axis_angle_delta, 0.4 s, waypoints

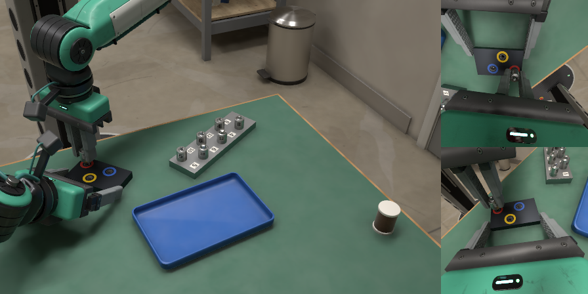R 659 -188 17, -46 73 -51, 85 53 0, 100. L 607 -170 45, 0 0 -100, -91 -42 0, 18. Camera 1287 -364 594, -64 46 -62, 57 82 2

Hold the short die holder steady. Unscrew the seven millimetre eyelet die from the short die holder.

right position: 0.0 0.1 0.0; rotation: 0.61 0.56 -0.57 0.2; gripper: 11.0
left position: 0.0 0.0 0.1; gripper: 0.0
